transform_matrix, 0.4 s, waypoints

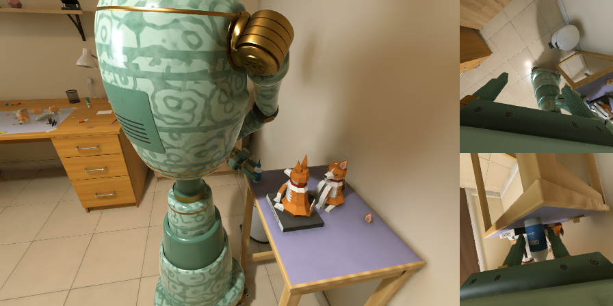R 251 -156 39, 2 -91 -42, 100 2 0, 46. L 454 242 365, 0 0 -100, 0 -100 0, 110. Base. Camera -434 -483 606, 70 48 -53, 58 -81 3
right matrix: -0.009 1.000 0.020 0.251 0.422 0.022 -0.906 -0.156 -0.907 0.001 -0.422 0.039; gripper: 0.046
left matrix: 1.000 0.000 -0.001 0.454 0.000 -1.000 0.000 0.242 -0.001 0.000 -1.000 0.365; gripper: 0.110
base: 0.000 0.000 0.000

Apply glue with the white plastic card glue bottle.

right matrix: -0.006 1.000 0.013 0.250 0.423 0.014 -0.906 -0.162 -0.906 0.000 -0.423 0.038
left matrix: 1.000 0.000 -0.001 0.455 0.000 -1.000 0.000 0.242 -0.001 0.000 -1.000 0.365
